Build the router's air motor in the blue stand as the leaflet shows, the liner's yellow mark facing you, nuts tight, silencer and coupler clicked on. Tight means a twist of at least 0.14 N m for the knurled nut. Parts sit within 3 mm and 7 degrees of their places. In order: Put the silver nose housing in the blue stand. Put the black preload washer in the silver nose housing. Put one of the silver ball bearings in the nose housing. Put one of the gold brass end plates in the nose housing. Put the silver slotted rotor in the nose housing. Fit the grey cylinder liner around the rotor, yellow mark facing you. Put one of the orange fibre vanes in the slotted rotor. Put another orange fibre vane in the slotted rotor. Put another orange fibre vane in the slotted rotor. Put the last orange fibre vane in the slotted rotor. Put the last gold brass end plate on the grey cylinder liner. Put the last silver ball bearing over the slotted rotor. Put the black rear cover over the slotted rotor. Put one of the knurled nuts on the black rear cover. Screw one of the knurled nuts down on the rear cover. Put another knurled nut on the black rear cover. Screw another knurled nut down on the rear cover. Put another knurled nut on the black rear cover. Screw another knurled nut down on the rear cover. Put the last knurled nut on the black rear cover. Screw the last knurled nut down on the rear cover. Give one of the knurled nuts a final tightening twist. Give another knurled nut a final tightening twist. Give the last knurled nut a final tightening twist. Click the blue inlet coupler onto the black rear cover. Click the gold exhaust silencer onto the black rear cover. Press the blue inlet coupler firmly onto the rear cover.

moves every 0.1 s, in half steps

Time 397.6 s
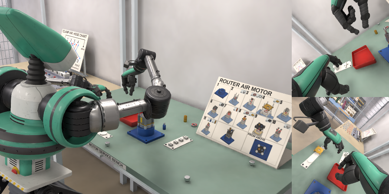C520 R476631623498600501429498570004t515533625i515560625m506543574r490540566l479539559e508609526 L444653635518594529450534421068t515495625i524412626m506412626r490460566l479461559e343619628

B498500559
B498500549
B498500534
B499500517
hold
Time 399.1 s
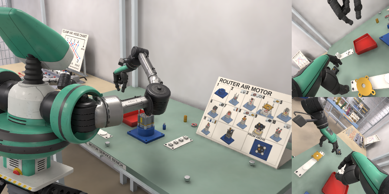C520 R470630628496600504424495564004t515533625i515560625m506543574r490540566l479539559e509610537 L429658631509598515445518418070t515495625i524411626m506411626r490460566l479461559e326619618

R599514454507520507500e547518417 L520552451470534521500
R607518451508524510500e545518407 L516550460477526516500
R608520448508526510500e537520403 L507544477488516510500
R608526448510528510500e529520404 L502534490495506505500
R606526449513530509500 L500518498
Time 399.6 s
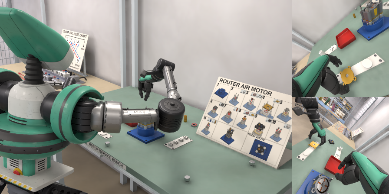C520 R500636614489598515443482580004t515533625i515560625m506543574r490540566l479539559e520615512 L431670623499600500431500427070t515495625i524411626m506411626r490460566l479461559e329622619

R606528449513530509500
R604530449511528508500
R603534453511526506500
R596534455511522504500
R585532459509520504500
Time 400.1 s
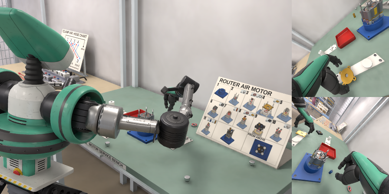C520 R528644602489595529465469589004t515533625i515560625m506543574r490540566l479539559e521618490 L431670623500600500431500427070t515495625i524411626m506411626r490460566l479461559e329622619

R572530467506516503500
R556528472504510501500
R540528481504506501500e497496483
R525522488502504500500
R511512494
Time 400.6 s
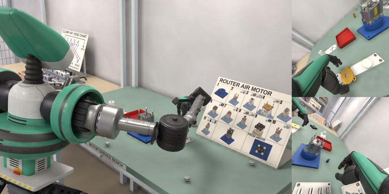C520 R540651596490594533473466590004t515533625i515560625m506543574r490540566l479539559e520618483 L431670623500600500431500427070t515495625i524411626m506411626r490460566l479461559e329622619

R502506498500502500500
hold
hold
hold
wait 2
L500512500
